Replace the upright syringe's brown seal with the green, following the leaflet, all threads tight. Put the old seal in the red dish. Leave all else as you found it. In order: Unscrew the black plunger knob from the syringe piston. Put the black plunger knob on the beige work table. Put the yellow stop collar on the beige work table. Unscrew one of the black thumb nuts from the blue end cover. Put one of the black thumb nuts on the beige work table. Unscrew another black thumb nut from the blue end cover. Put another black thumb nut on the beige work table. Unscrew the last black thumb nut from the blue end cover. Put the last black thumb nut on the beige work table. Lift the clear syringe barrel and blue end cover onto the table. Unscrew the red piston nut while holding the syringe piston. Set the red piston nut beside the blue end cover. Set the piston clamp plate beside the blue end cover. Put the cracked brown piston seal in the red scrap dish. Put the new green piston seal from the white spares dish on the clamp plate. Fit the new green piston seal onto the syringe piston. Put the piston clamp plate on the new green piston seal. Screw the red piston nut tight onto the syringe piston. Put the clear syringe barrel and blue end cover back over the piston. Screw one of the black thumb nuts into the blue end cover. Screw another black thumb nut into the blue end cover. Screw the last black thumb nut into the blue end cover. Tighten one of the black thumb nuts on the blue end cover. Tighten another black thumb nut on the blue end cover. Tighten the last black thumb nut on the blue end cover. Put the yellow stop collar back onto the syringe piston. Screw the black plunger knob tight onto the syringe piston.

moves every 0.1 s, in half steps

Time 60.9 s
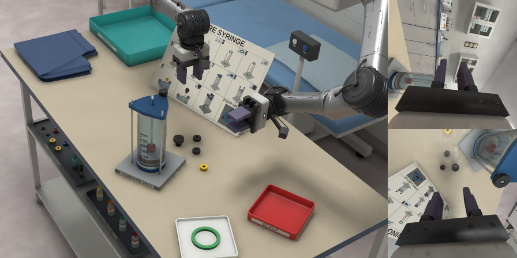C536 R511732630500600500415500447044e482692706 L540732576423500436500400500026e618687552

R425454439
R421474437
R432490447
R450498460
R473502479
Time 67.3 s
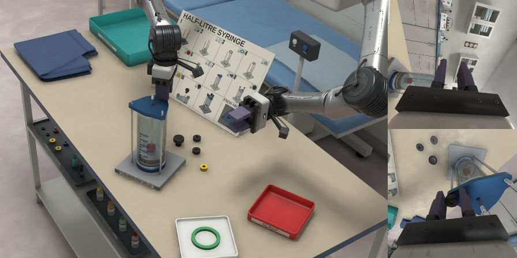C536 R491737614500600500480500402029e479682695 L540732576423500436500400500026e618687552

R481498515
R540500502
R574502489
R561502483
R519502485
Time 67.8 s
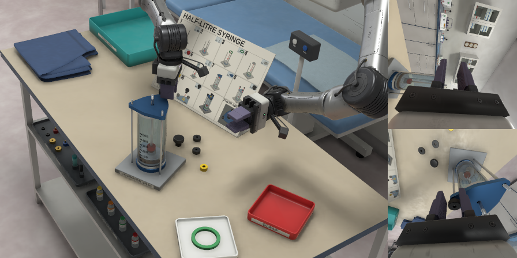C536 R498737614500600500481499402029e480684694 L540732576423500436500400500026e618687552

R460500498
R428498509
R439498517
R481498515
R540500502
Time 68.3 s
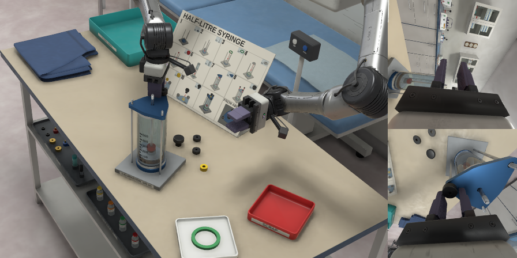C536 R488737616500600500480500402029e478682697 L539732576423500436500400500026e618687552

R572502489e511508480
R557502484
R515500485
R460500498
R428498509
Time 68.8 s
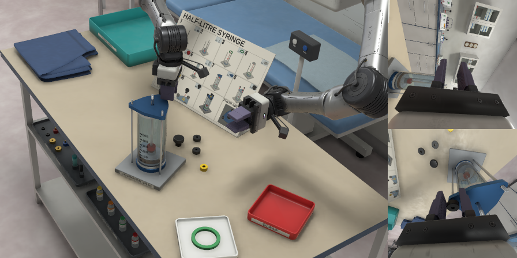C536 R495737613500600500480500402030e479682693 L540732576423500436500400500026e617687552

R441498517
R481498515
R520500503
R536502492
R530502489
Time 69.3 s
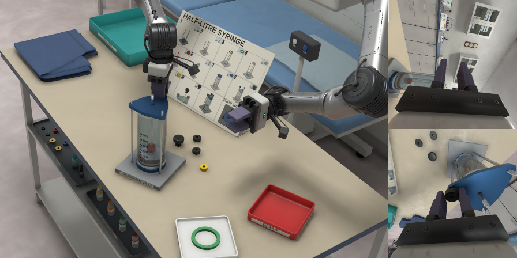C536 R491737615500600500480500402029e478682696 L540732576423500436500400500026e618687552

hold
hold
R500500500500500500484
R500500500
hold
hold
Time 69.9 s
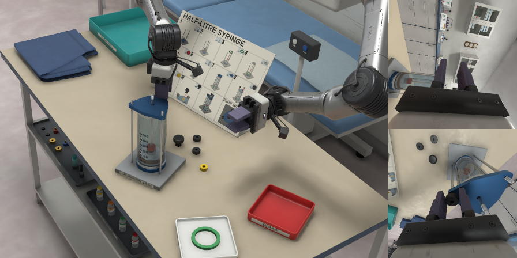C536 R493737614500600500480500402027e479682695 L540732576423500436500400500026e618687552

hold
hold
R500498500
R500492500
R500488500
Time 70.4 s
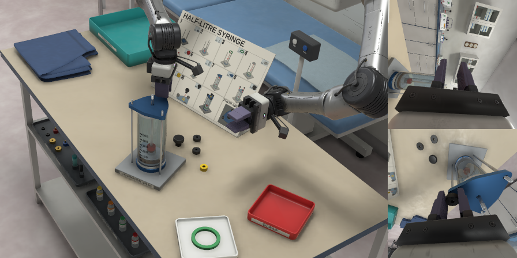C536 R493736614500600500481500402024e479682695 L540732576423500436500400500026e618687552

R500490500
hold
hold
hold
R500490500
R498476502500502500500
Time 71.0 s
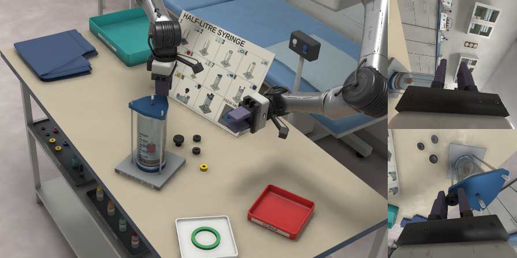C536 R493734614500600500480500402024e478681695 L540732576423500436500400500026e618687552

R481456517500516500500
R461448534500534500500
R434466555500556500500
R421492569500570500500 L498500504
R417520576502574500500 L487502521
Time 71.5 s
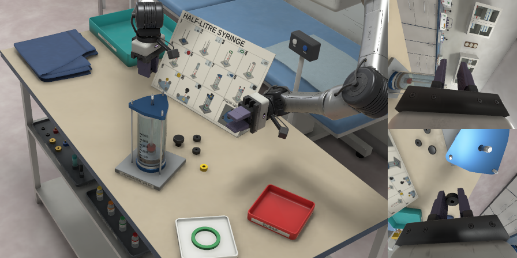C536 R478726627500600500441499420024e474678707 L539732576423500436500400500026e617687552

R421540571500570500500 L472506543
R436570557500556500500 L457508566500498500500e444534538
R456594540500538500500e511528528 L449508582e436542553
R477610519500520502500 L446508588500498500500e449556564
R490614508500508502500 L446508588e453556570
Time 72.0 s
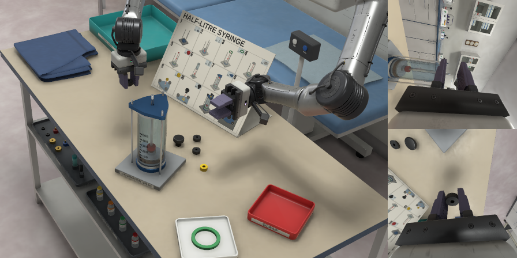C536 R465748637500600500415500447024e476684717 L527734595424500435500400500026e605697563

R500620502 L446510588500498500500e445546574
R502618498 L444508588e439534577
R502618498 L442508585e439528579
R502616498 L441510577500498500500e443522576
R502612498 L438512547e451512560
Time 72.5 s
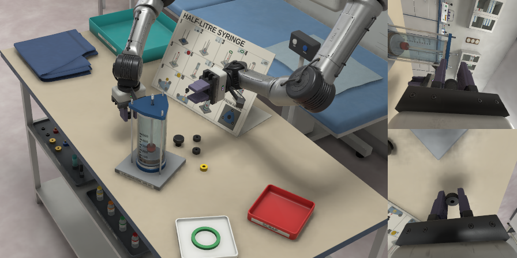C536 R465779638500600501415500448024e484696710 L512737617426500433500400500026e590706583

R502604498 L437514517e462502542
R502588496 L445514486e477494519
R502568496498498500520 L459510478e486492507
R502536498 L479506481e494494498
R500512500500500502500
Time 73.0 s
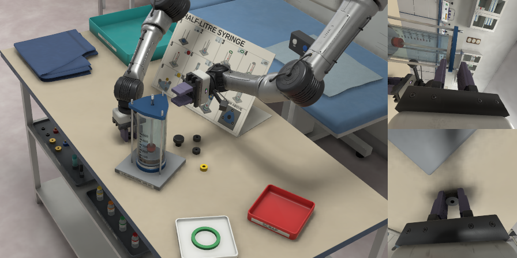C536 R466796638500600500415500447027e493704699 L501739614426500433500400500026e584706589

hold
L500500500
hold
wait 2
L492500492
L485500487500502500500
